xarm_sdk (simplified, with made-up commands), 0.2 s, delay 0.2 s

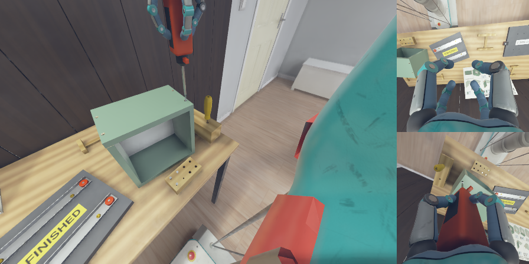R 399 -276 407, 1 0 -100, 31 95 0, 34, tips 0 -25 121, 24 0 121, 0 23 122, -24 0 122. L 342 292 521, -1 0 -100, -66 75 1, 48, tips 0 31 123, 31 0 123, 0 -30 123, -30 0 123. Base. Head -46 46. Camera 132 -58 461, 48 -50 -72, -72 -70 0
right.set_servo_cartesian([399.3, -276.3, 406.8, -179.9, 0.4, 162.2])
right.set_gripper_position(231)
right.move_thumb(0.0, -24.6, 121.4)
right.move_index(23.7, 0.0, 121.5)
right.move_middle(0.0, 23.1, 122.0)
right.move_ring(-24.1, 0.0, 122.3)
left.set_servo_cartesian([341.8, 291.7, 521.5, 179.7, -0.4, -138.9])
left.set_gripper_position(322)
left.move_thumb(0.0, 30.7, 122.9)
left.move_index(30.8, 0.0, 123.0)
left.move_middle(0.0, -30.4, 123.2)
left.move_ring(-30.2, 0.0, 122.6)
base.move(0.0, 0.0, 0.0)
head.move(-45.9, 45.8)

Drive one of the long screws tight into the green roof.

right.set_servo_cartesian([399.4, -276.5, 395.1, -179.9, 0.4, 162.1])
right.set_gripper_position(131)
right.move_thumb(0.0, 16.0, 88.8)
right.move_index(-25.0, 0.0, 69.2)
right.move_middle(0.0, -25.6, 67.6)
right.move_ring(25.8, 0.0, 66.9)
left.set_servo_cartesian([341.3, 291.8, 521.5, 179.7, -0.4, -138.9])
left.move_thumb(0.0, 31.3, 122.9)
left.move_index(30.9, 0.0, 123.0)
left.move_middle(0.0, -31.1, 123.1)
left.move_ring(-31.3, 0.0, 122.7)
head.move(-45.8, 45.8)
